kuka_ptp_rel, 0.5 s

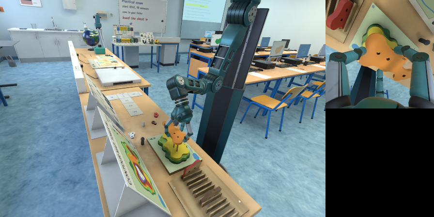R joints 22 12 93 40 -101 99, 451 -79 935, 1 -3 -100, -37 -93 2, 75, tips 0 -44 152, 41 23 152, -40 23 152. Torso joints 823. Base. Camera 1022 147 1407, -76 -43 -49, -53 85 7

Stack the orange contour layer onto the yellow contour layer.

PTP_REL {A1 -0.59, A2 0.68, A3 -1.58, A4 0.04, A5 0.89, A6 1.76}
GRIP(60.0)
SET_index({index_x -0.5, index_y 0.0, index_z 1.0})
